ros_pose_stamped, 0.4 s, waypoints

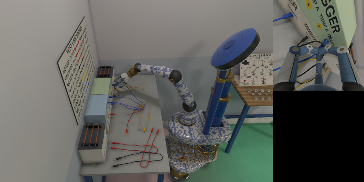R 662 -166 136, 76 3 -65, 36 -85 39, 0, tips 0 -7 133, 6 4 131, -7 6 134. Base. Camera 474 1165 1134, 1 -78 -63, -100 1 -3
pose: {position: {x: 0.6623, y: -0.1665, z: 0.1360}, orientation: {x: 0.870, y: 0.257, z: 0.408, w: 0.104}}
gripper: {position: 0.0000}
thumb: {thumb_x: 0.0000, thumb_y: -0.0071, thumb_z: 0.1335}
index: {index_x: 0.0060, index_y: 0.0040, index_z: 0.1310}
middle: {middle_x: -0.0069, middle_y: 0.0061, middle_z: 0.1337}
base: {forward: 0.0000, left: 0.0000, turn_left: 0.000}

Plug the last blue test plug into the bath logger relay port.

pose: {position: {x: 0.6716, y: -0.1669, z: 0.1364}, orientation: {x: 0.870, y: 0.257, z: 0.408, w: 0.104}}
thumb: {thumb_x: 0.0000, thumb_y: 0.0049, thumb_z: 0.1244}
index: {index_x: -0.0060, index_y: -0.0030, index_z: 0.1210}
middle: {middle_x: 0.0081, middle_y: -0.0047, middle_z: 0.1205}
base: {forward: 0.0002, left: 0.0002, turn_left: 0.000}
